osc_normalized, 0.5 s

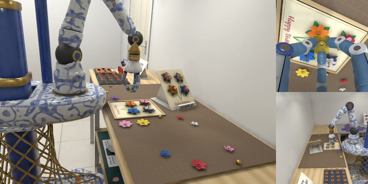R 361 11 102, 0 1 -100, 99 -10 -1, 20, tips 0 -17 146, 16 9 147, -16 9 146. Base. Camera 108 -894 402, 29 90 -32, 96 -28 7

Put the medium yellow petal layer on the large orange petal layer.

[-0.018, -0.111, 0.000, 0.000, 0.000, 0.000, 0.93, 0.000, 0.000, 0.000, 0.000, 0.000, 0.000, 0.000, 0.000, 0.000, 0.000, 0.000, 0.000]
